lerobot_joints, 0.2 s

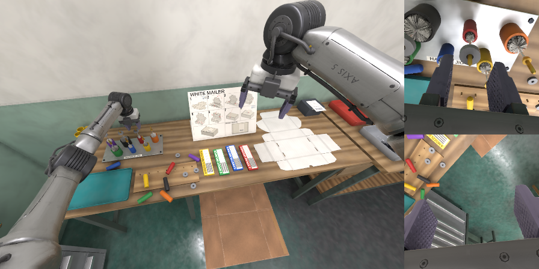R joints 110 5 -87 61 -75 103 -121, 582 19 491, 0 0 -100, 0 -100 0, 94. L joints 54 49 -31 49 54 -95 -159, 576 606 157, 0 -1 -100, 57 -82 1, 43. Torso joints 396. Camera 230 33 741, 59 27 -76, 42 -91 0
{"right_j1.pos": 109.5, "right_j2.pos": 4.9, "right_j3.pos": -86.7, "right_j4.pos": 61.5, "right_j5.pos": -74.9, "right_j6.pos": 103.3, "right_j7.pos": -121.1, "right_grip.pos": 100, "left_j1.pos": 53.6, "left_j2.pos": 48.6, "left_j3.pos": -31.3, "left_j4.pos": 48.7, "left_j5.pos": 53.6, "left_j6.pos": -94.8, "left_j7.pos": -159.0, "left_grip.pos": 45, "t1.pos": 395.6}

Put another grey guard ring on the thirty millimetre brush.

{"right_j1.pos": 109.5, "right_j2.pos": 4.9, "right_j3.pos": -86.7, "right_j4.pos": 61.5, "right_j5.pos": -74.9, "right_j6.pos": 103.4, "right_j7.pos": -121.1, "right_grip.pos": 100, "left_j1.pos": 51.7, "left_j2.pos": 48.5, "left_j3.pos": -30.7, "left_j4.pos": 55.2, "left_j5.pos": 54.2, "left_j6.pos": -97.2, "left_j7.pos": -154.0, "left_grip.pos": 45, "t1.pos": 395.5}
